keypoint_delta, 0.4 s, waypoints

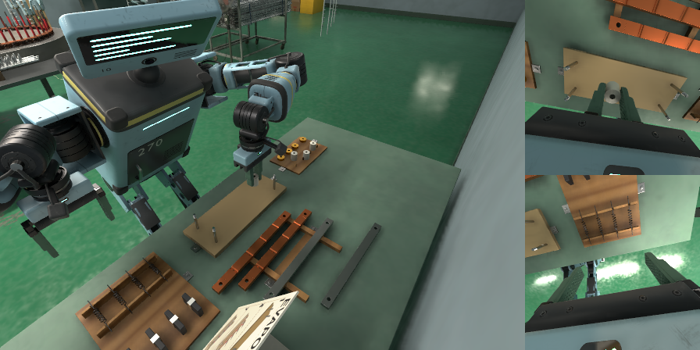R -392 467 374, 1 100 -1, -62 0 -79, 110. L -36 550 632, 0 100 1, -62 1 -78, 25. Base. Camera 674, -1 65 76, 100 2 0

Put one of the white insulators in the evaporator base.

R500499500500501500500501500 L406504368503500502497500495
